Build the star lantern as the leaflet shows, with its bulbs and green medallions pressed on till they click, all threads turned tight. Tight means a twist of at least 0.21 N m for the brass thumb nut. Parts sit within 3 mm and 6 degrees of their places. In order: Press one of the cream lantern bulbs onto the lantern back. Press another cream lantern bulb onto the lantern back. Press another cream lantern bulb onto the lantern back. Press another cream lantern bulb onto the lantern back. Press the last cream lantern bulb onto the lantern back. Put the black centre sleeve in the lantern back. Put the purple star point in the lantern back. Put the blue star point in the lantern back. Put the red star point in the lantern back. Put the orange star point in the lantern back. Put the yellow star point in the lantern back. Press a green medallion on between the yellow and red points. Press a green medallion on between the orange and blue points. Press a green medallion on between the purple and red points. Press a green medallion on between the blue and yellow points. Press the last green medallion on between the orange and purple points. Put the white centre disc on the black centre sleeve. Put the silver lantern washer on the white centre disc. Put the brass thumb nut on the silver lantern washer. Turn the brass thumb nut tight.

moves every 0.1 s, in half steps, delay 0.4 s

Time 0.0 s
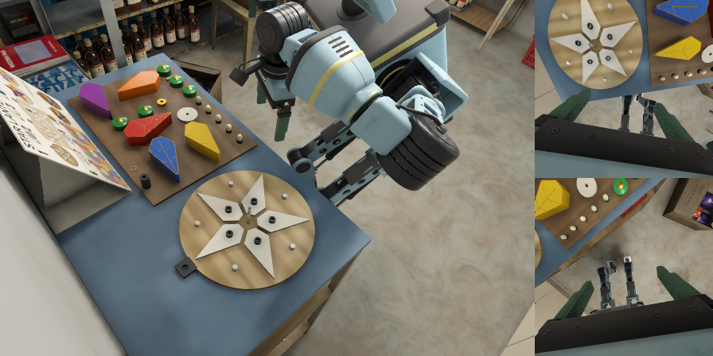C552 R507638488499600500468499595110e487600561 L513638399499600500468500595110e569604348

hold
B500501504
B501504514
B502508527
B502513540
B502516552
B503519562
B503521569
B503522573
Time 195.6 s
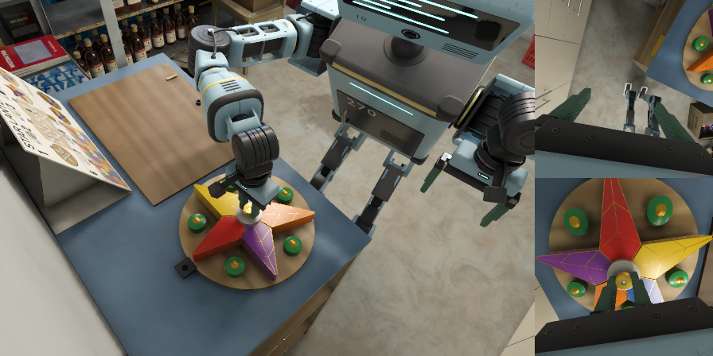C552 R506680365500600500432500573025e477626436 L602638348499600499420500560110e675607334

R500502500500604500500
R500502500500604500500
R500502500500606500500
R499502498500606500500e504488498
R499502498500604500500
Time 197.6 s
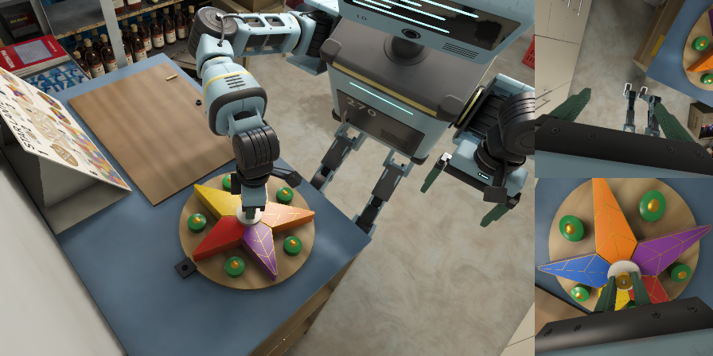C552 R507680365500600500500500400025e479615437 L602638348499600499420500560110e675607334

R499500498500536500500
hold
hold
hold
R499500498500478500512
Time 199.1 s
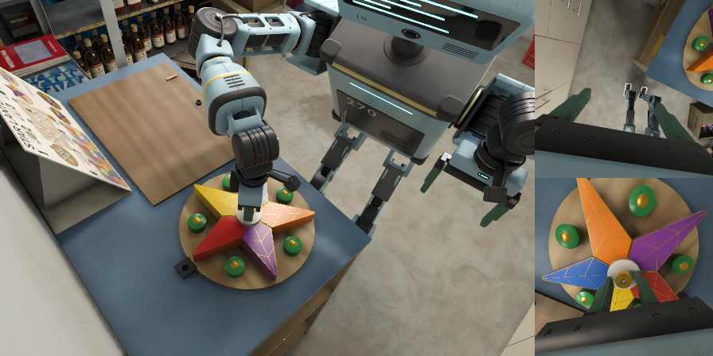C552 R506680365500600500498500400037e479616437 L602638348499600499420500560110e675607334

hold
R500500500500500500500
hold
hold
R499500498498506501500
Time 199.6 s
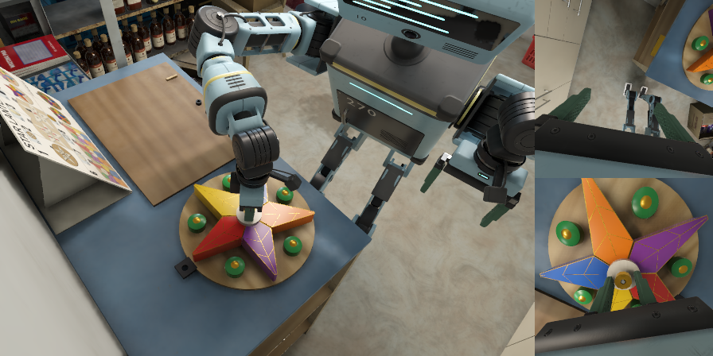C552 R506680365500600500500500400028e480615436 L602638348499600499420500560110e675607334

R499500498498514501500
R499502498500522500500
R499502498500526500500
R499502498498524501500
R499502498498518501500
R499502498500510500500
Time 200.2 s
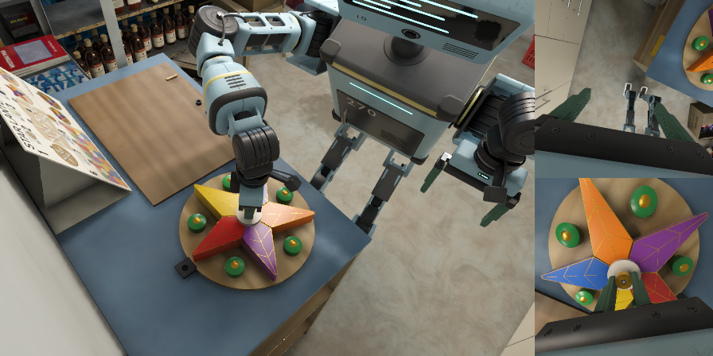C552 R506680365500600500495500400025e480615436 L602638348499600499420500560110e675607334

hold
hold
R499502498500476500512
R499500498498450501500
R500500500500424500500
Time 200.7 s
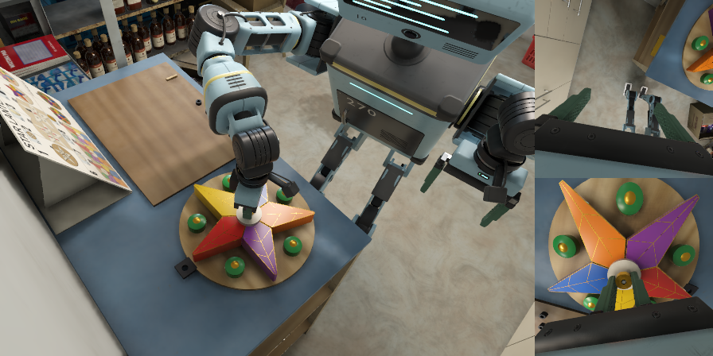C552 R506680365500600500478500402025e480614436 L602638348499600499420500560110e675607334

R501500502500406500500
R500500500500396500500
R500500500500394500500
R500500500500394500500e496510502
R501502502500396500500
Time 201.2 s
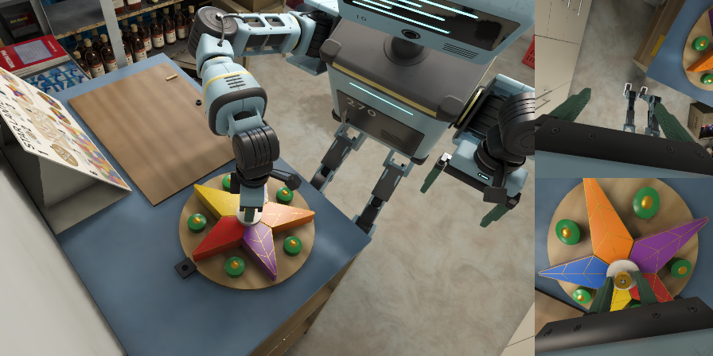C552 R506680365500600500511500401037e479616436 L602638348499600499420500560110e675607334

R500500500500396500500
R500500500500396500500
R500500500500396500500e498506501
R500500500500394500500
R500500500500394500500
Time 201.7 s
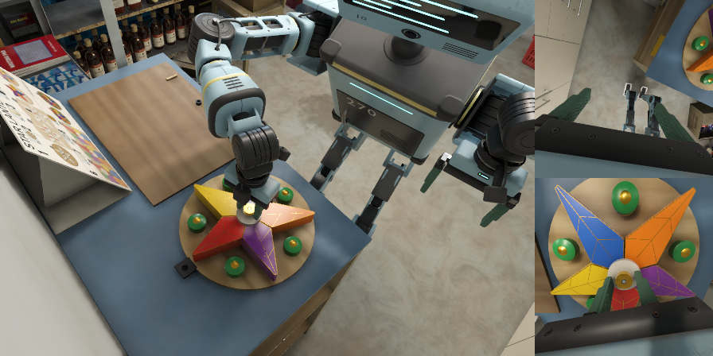C552 R506680365500600500588500452037e478619437 L602638348499600499420500560110e675607334

R500502500500396500500
R500500500500396500500e500502500
R500500500500396500500
R500498500500396500500
R500502500500394500500
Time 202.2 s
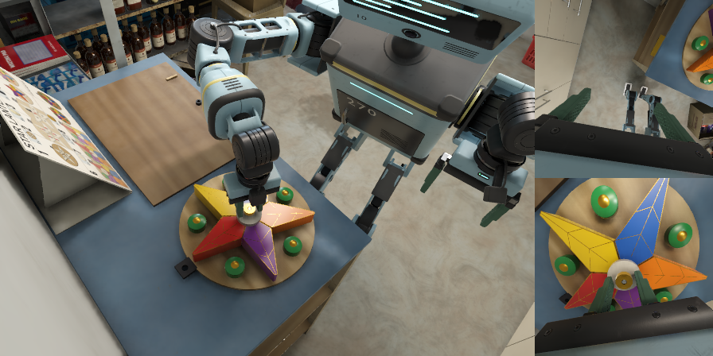C552 R506680365500600500589500546037e478622437 L602638348499600499420500560110e675607334

R500500500500394500500
R500502500500394500500
R500500500500396500500e500502500
R500500500500396500500
R500500500500396500500
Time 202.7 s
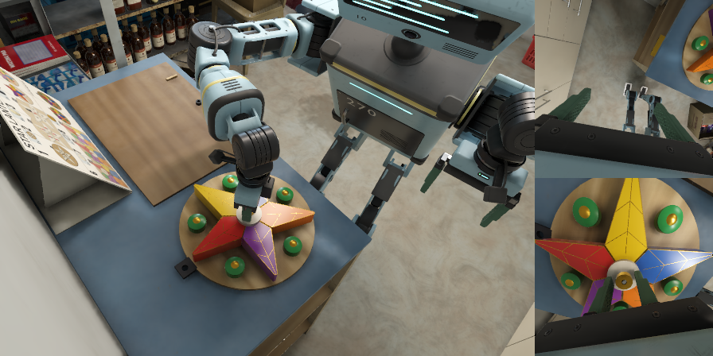C552 R506680365500600499512501599037e477624436 L602638348499600499420500560110e675607334

R501502502503398501500
R500500500501414502500
R500500500500436500500
R500500500500464500500
hold
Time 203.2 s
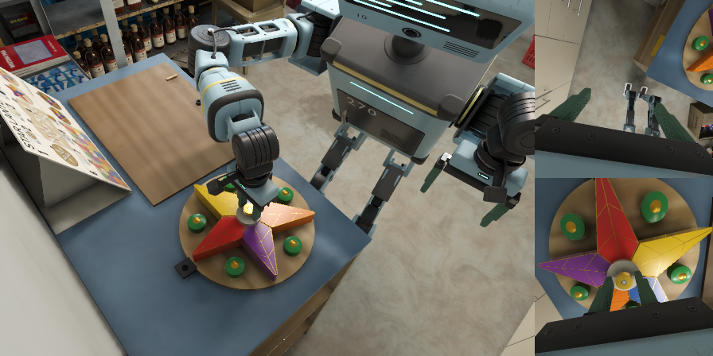C552 R506680365500600499425500566037e477626436 L602638348499600499420500560110e675607334

hold
hold
R500500500500500500463
hold
hold
